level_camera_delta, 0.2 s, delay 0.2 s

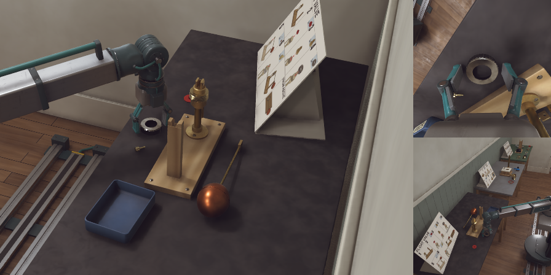R -93 1079 1382, 0 100 0, 89 0 46, 73. Camera 1092, 3 63 78, 100 -5 0

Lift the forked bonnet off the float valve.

R499447500500512500465
